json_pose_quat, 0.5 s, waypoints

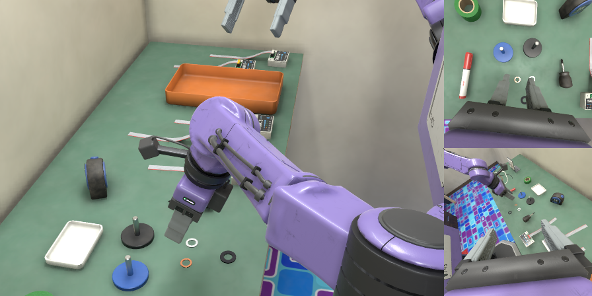R 463 -143 308, 20 74 -65, 92 -36 -14, 94. L 520 179 99, 36 -6 -93, -13 -99 2, 36. Camera 333 737 653, 17 -80 -57, -98 -21 -1
{"right": {"position": [0.463, -0.143, 0.308], "rotation": [0.286, -0.766, -0.486, -0.309], "gripper": 0.094}, "left": {"position": [0.520, 0.179, 0.099], "rotation": [0.019, 0.981, -0.060, 0.184], "gripper": 0.036}}

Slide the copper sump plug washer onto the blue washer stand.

{"left": {"position": [0.522, 0.173, 0.061], "rotation": [0.013, 0.982, -0.077, 0.172]}}
